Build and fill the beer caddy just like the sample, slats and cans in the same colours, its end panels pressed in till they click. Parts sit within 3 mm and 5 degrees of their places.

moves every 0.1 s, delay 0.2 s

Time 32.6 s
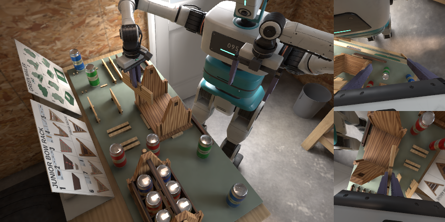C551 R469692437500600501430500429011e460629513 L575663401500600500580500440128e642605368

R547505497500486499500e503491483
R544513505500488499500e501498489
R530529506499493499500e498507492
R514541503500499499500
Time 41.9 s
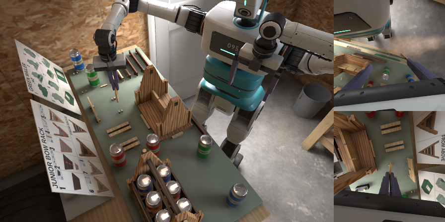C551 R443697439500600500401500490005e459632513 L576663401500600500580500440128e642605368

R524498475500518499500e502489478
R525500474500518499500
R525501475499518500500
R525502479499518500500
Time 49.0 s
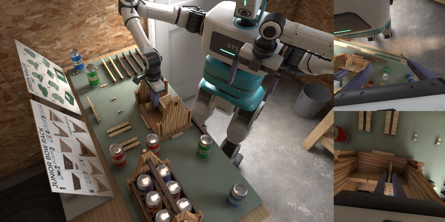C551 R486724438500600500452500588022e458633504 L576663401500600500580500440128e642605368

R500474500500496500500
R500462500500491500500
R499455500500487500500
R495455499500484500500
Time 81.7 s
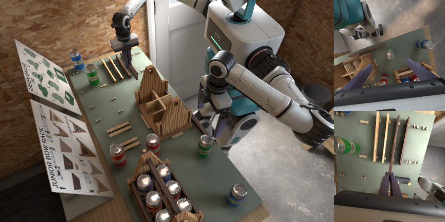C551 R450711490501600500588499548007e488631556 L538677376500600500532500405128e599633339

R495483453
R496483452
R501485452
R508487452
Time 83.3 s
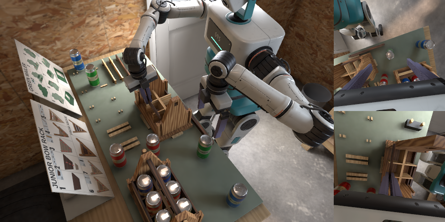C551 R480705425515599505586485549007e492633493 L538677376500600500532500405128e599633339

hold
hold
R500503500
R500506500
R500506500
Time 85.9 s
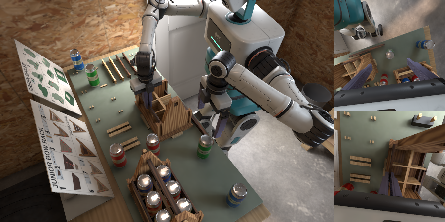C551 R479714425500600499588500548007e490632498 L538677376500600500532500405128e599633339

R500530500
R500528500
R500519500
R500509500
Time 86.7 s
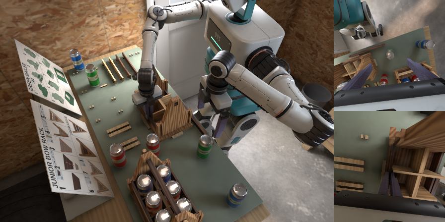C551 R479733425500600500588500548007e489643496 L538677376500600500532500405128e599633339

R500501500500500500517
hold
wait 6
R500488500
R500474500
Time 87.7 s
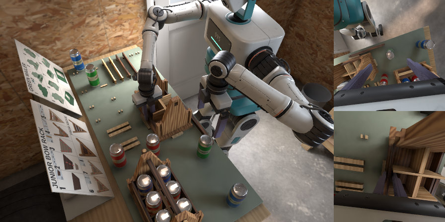C551 R479734425500600500588500548024e489643496 L538677376500600500532500405128e599633339

R499462501
R497454502
R489453508
R480459516
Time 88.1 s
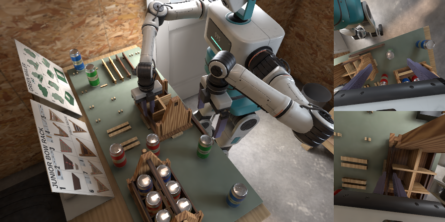C551 R479723425500600499588500548024e489637497 L538677376500600500532500405128e599633339

R470472523
R462485528
R460495532
R462501535
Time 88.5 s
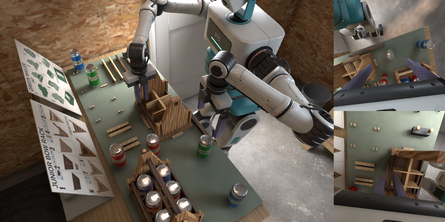C551 R470706431500600499588500548024e488629504 L538677376500600500532500405128e599633339

R465504539
R469506542
R474509545
R478510547
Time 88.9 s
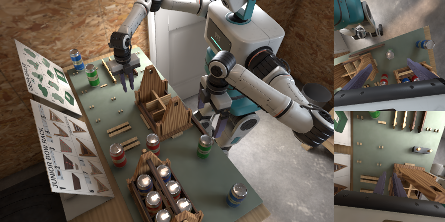C551 R453705447500600499588500548024e485631515 L538677376500600500532500405128e599633339

R481510547e498501534
R483511548
R483511548
R483511548
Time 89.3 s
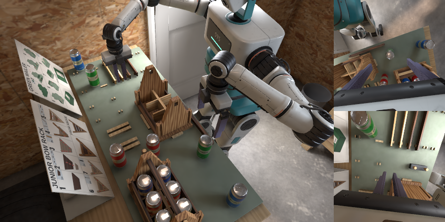C551 R443709468500600499588500548024e483632531 L538677376500600500532500405128e599633339

R483511548
R483511548
R483511548
R483512548
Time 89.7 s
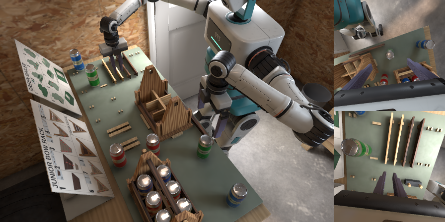C551 R436714489500600499588500548024e484635546 L538677376500600500532500405128e599633339

R483515546
R485517540
R490519526
R495518512
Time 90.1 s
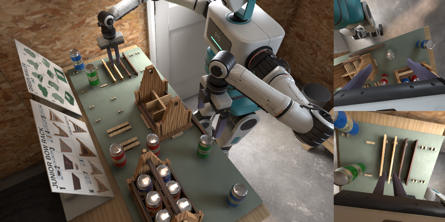C551 R429720511500600499588500548024e487639556 L538677376500600500532500405128e599633339

R499511503
hold
hold
hold
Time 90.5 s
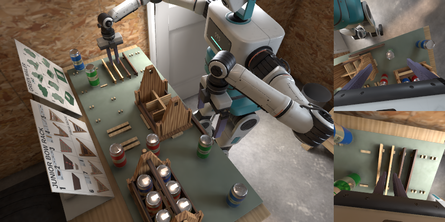C551 R426727518500600499588500548024e487643558 L538677376500600500532500405128e599633339

R499500500
hold
R500504500
R500510500
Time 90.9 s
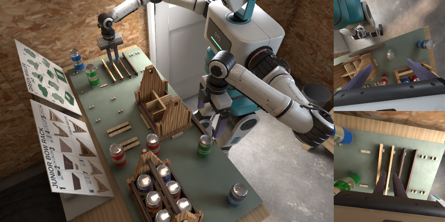C551 R426727518500600500588500548024e487643558 L538677376500600500532500405128e599633339

R499515500e498504496
R500518500e499504497
R500518499
R500516500
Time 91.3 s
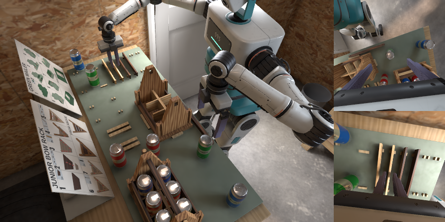C551 R426732518500600500588500548024e487644558 L538677376500600500532500405128e599633339

R500510500
R500504500
hold
R500500500
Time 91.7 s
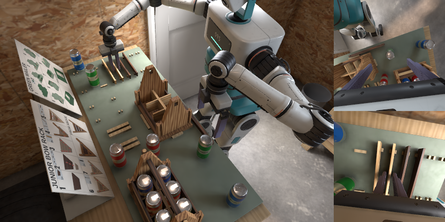C551 R426738518500600500588500548024e486647556 L538677376500600500532500405128e599633339

R500500500500500500476
hold
hold
hold
hold
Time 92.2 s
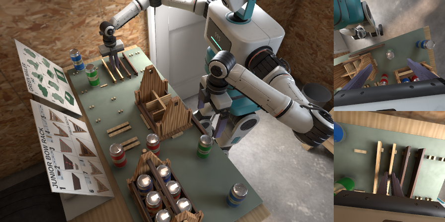C551 R426738518500600500588500548007e486647556 L538677376500600500532500405128e599633339

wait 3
R500490500
R501479498
R504471488
R509469476
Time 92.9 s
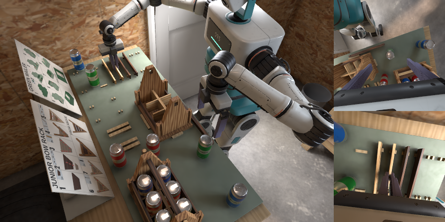C551 R426735518500600500588500548007e486646557 L538677376500600500532500405128e599633339

R513473465
R516478457
R517481453
R517483453
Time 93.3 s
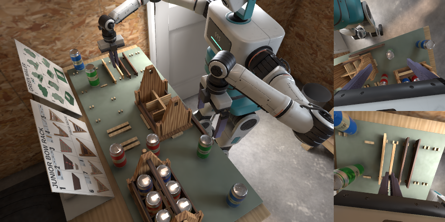C551 R430722506500600500588500548007e486640555 L538677376500600500532500405128e599633339

R517484452
R518484452e497488470
R518483452
R517483453
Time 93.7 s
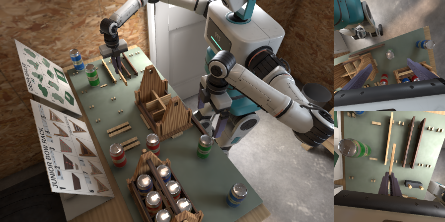C551 R437715484500600500588500548007e484636544 L538677376500600500532500405128e599633339

R517483453
R517484453
R520485453
R524487455
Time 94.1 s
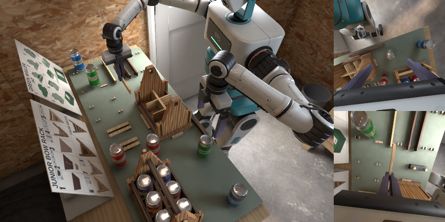C551 R445707463500600500588500548007e483631529 L538677376500600500532500405128e599633339

R529490458500500498500
R534493460501500495500
R538497463502500494500
R542500465502500494500
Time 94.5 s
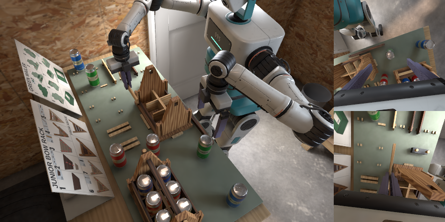C551 R457702443503600500588498548007e486629513 L538677376500600500532500405128e599633339

R542503468502499494500
R538506472502499494500
R525512482501500496500
R511517492500500498500
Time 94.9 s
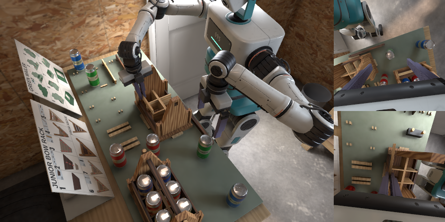C551 R475702428512599504587488549007e490631498 L538677376500600500532500405128e599633339

R503512498
hold
hold
hold
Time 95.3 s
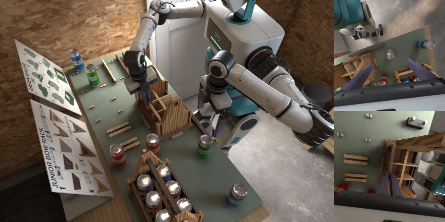C551 R480708424515599505586485549007e492635493 L538677376500600500531500405128e599633339

R499503500
R499506500501501500500
R500506500
R500504499500500500500
R499503499500498500500
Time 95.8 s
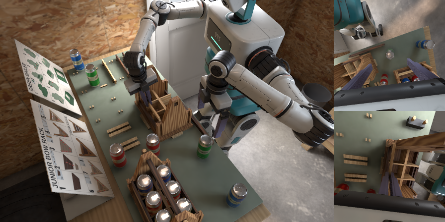C551 R479709424515599505586485548007e492635492 L538677376500600500532500405128e599633339

R498502499500497500500
R498502501
R498503503500500500500
R498502502500502501500
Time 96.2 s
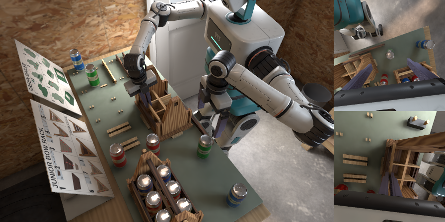C551 R479710424515599506585484550007e492636491 L538677376500600500532500405128e599633339

R498501500500503503500
R499502499498502506500
R500502500496500509500
R500501500496500508500
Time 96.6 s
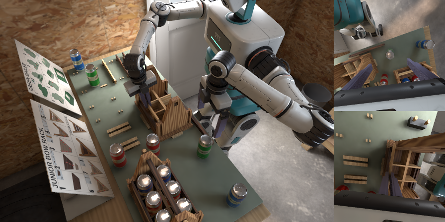C551 R478711425513599505587486548007e492636493 L538677376500600500532500405128e599633339

R501502500497500506500
hold
R501500500
hold
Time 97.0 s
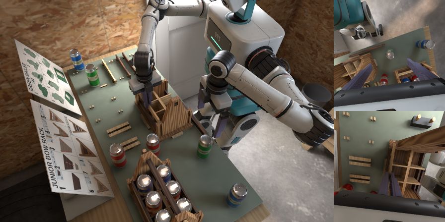C551 R479712425500600500588500548007e490632498 L538677376500600500532500405128e599633339

hold
R500512500
R500525500
R499530499
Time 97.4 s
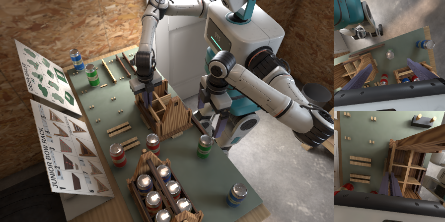C551 R479712424500600500588500548007e490632498 L538677376500600500532500405128e599633339

R499527499
R500518500
R500509500
R500503500
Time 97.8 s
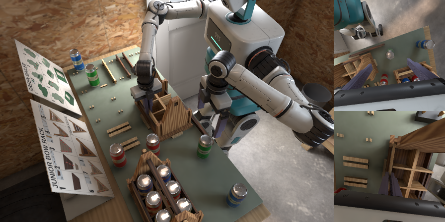C551 R479724424501600500588500548007e489638497 L538677376500600500532500405128e599633339

hold
hold
R500501500500500500517
hold
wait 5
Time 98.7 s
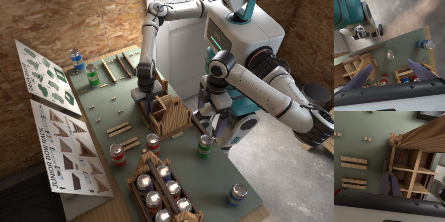C551 R479726424500600500588500548007e489639496 L538677376500600500532500405128e599633339

hold
hold
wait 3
R500488500
R500475501
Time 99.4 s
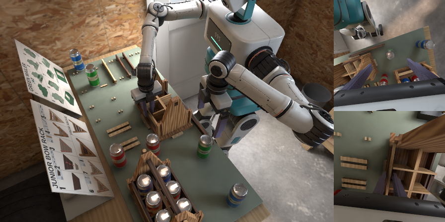C551 R479726424500600500588500548024e489639496 L538677376500600500532500405128e599633339

R498463503
R494457507
R485459516e500475517
R477468526e497480524
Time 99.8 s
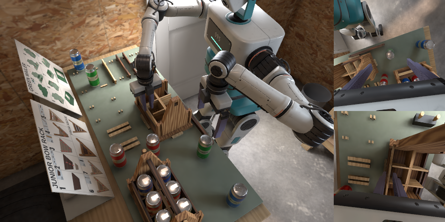C551 R478714425500600499588500548024e490634498 L538677376500600500532500405128e599633339

R471481534e493491530
R469493538
R469500542
R472503544
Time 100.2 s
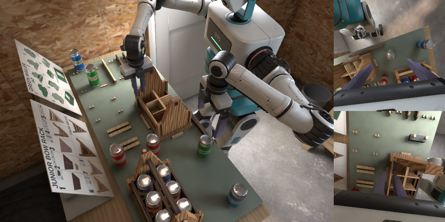C551 R467702438500600499588500548024e488626508 L538677376500600500532500405128e599634339

R477506545
R482508547
R486510549
R490511550
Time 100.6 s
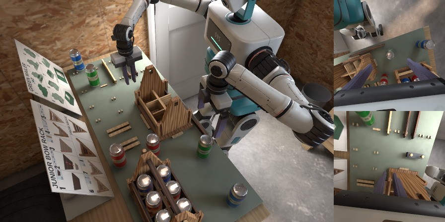C551 R456703458500600499588500548024e485627525 L538677376500600500532500405128e599634339

R492512550
R493512549
R493513549
R493513550
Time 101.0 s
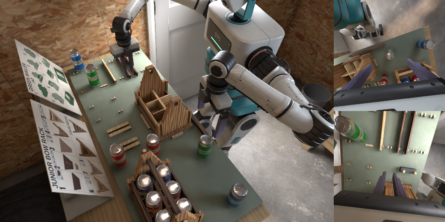C551 R452709480500600499588500548024e486629544 L538677376500600500532500405128e599634339

R494513550e512506535
R493512549e514505533
R493512549
R493514549
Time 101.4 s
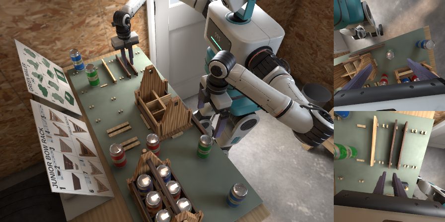C551 R449714502500600499588500548024e490632561 L538677376500600500532500405128e599633339

R493516547
R494518542
R496520527
R498519512
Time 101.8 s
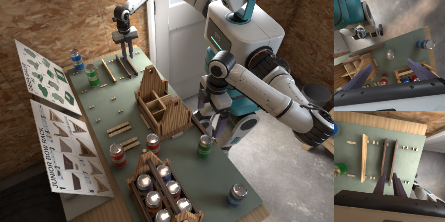C551 R446721524500600499588500548024e497637575 L538677376500600500532500405128e599633339

R499511503
hold
hold
hold
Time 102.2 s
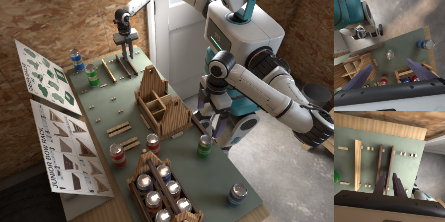C551 R445727529500600500588500548024e499640578 L538677376500600500532500405128e599633339

hold
hold
R500500499
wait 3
R500507500
R500514501
R500518501
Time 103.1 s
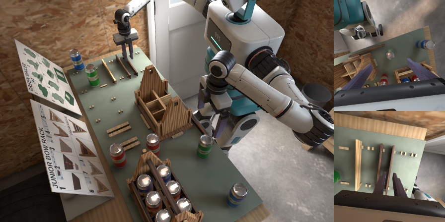C551 R445727529500600500588500548024e499640578 L538677376500600500532500405128e599633339

R499518500
R500516500e497501496
R500513500e498500497
R500507500e498502498
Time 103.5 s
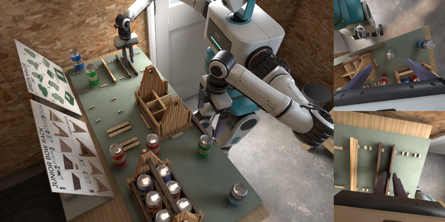C551 R445735529500600500588500548024e498643577 L538677376500600500532500405128e599633339

R500502500
hold
R500500500500500500476
hold
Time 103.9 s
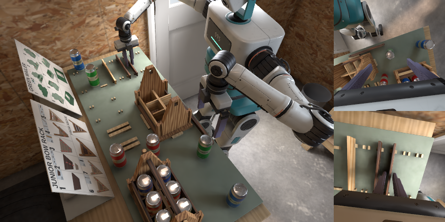C551 R445738529500600500588500548024e497643576 L538677376500600500532500405128e599633339

hold
hold
hold
hold
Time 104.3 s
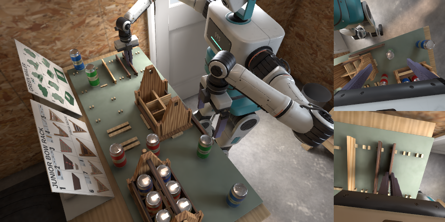C551 R445738529500600500588500548007e497643576 L538677376500600500532500405128e599633339

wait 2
R500490500
R500480498
R500472488
R500469475
R499472462
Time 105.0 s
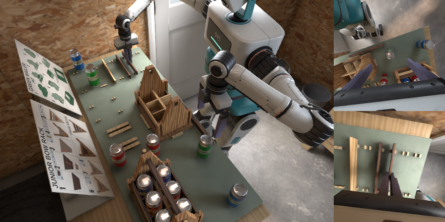C551 R445733528500600500588500548007e498641576 L538677376500600500532500405128e599633339

R499479454
R499482450
R499484450
R499485450e487489463
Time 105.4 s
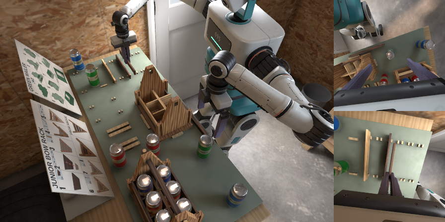C551 R445722513500600500588500548007e493637568 L538677376500600500532500405128e599633339

R499485450
R499484450
R499485449
R498485449
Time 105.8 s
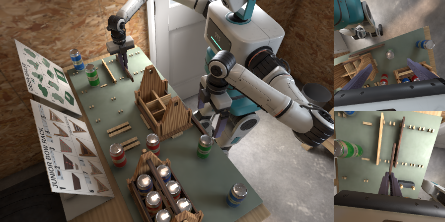C551 R444714491500600500588500548007e486632551 L538677376500600500532500405128e599633339

R499485450
R501485450
R505486450
R513487452
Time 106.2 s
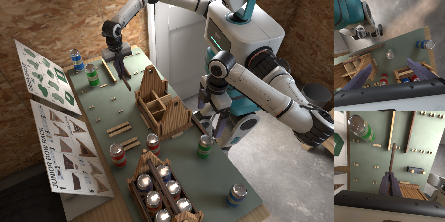C551 R443708468501600500588499548007e483631531 L538677376500600500532500405128e599633339

R522490455
R531493460500500498500
R538496465501500495500
R542499469502500494500
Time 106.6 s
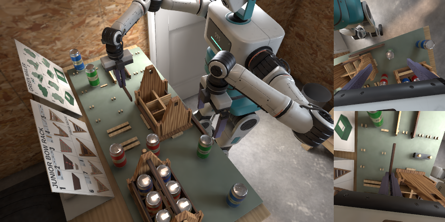C551 R449702446501600500588500548007e486630512 L538677376500600500532500405128e599633339

R545501471502500494500
R544503473502500494500
R540507476502500494500
R526513484501500496500
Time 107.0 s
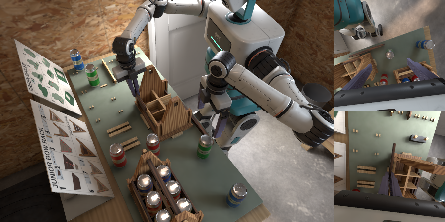C551 R467701432509600503587491548007e490631500 L538677376500600500532500405128e599633339

R512517492501500498500
R504511498
hold
hold
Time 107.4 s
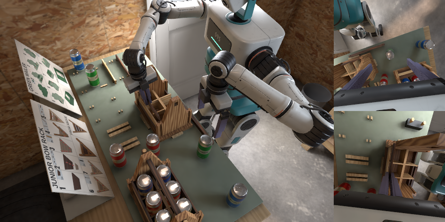C551 R480706424515599505587485548007e493634492 L538677376500600500532500405128e599633339

R499500500
R499501500
R500504500
R500506500
